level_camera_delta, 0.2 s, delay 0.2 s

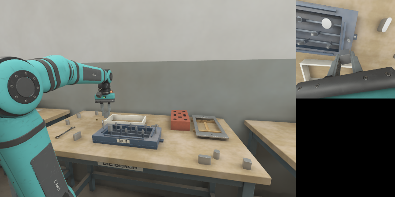R -260 276 846, -1 100 1, -99 -1 -16, 26. Camera 408, 0 21 98, 100 1 0

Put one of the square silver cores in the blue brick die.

R590506447500539499474
